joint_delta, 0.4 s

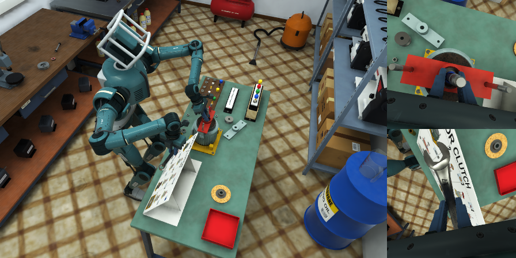R joints 128 64 -111 100 -72 100 -43, 430 -346 1101, 0 0 -100, 98 -20 0, 17. L joints 103 23 -107 107 -112 73 88, 503 44 966, 49 0 -87, -3 -100 -1, 22. Torso joints 384. Base. Camera 699 -1061 2150, -16 63 -76, 96 29 4

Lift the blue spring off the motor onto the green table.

R501499501499501501500483 L551505526496564522468479 B500500500
